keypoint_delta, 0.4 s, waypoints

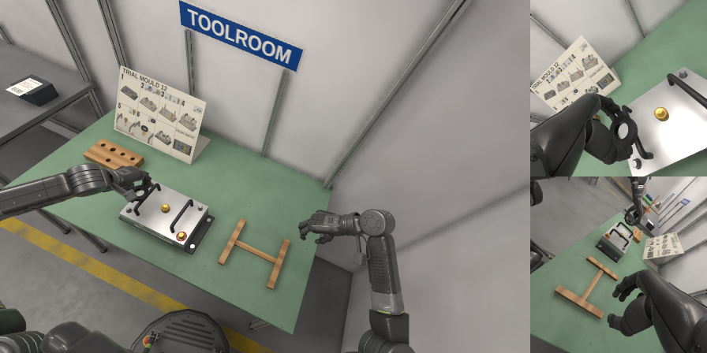R 284 688 277, 0 100 0, -93 0 37, 29, tips 15 25 124, 23 69 126, 6 69 125, -10 40 66, -21 39 60. L -293 757 427, 0 100 0, -37 0 -93, 51, tips 15 -12 125, 24 -78 126, 6 -78 125, -10 -42 56, -22 -42 51. Base. Camera 927, 15 80 58, 98 -19 0

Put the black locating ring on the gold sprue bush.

R501500500504501499496501502t500500500i500499500m500500500r500500499l500500500 L578535486506500514495500486t501487499i499505499m500507499r500500500l501500501 B500500500
